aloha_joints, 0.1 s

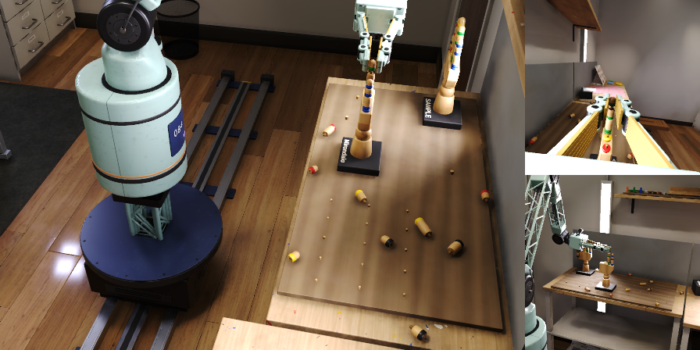R joints -13 37 117 -75 89 -25, 683 -185 286, 0 -99 -13, -100 0 0, 15. Torso joints 12. Base. Camera 690 -1370 917, -16 75 -64, 98 21 0
[-0.226, 0.640, 2.049, -1.310, 1.548, -0.443, 0.08, 0.012, 0.000, 0.000, 0.000]

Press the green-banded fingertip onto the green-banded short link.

[-0.226, 0.643, 2.050, -1.310, 1.548, -0.439, 0.00, 0.012, 0.000, 0.000, 0.000]
